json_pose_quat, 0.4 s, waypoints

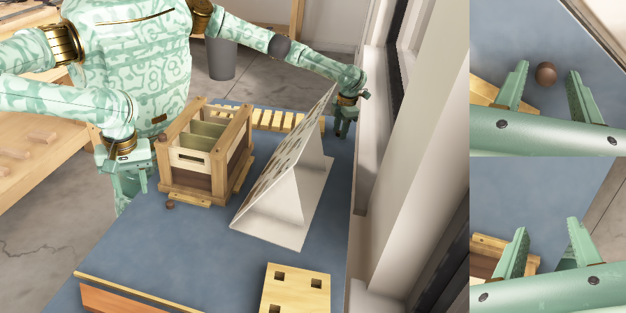R 482 -270 155, -1 -1 -100, -45 -89 1, 44. L 557 501 16, -1 1 -100, 86 -52 -1, 44. Base. Camera 1066 -485 682, -59 54 -60, 67 74 0
{"right": {"position": [0.482, -0.270, 0.155], "rotation": [0.003, 0.972, -0.234, -0.002], "gripper": 0.044}, "left": {"position": [0.557, 0.501, 0.016], "rotation": [0.004, -0.871, -0.491, 0.001], "gripper": 0.044}, "base": [0.000, 0.000, 0.000]}

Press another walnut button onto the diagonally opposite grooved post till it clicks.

{"right": {"position": [0.481, -0.270, 0.155]}, "left": {"position": [0.556, 0.501, 0.016], "gripper": 0.000}}
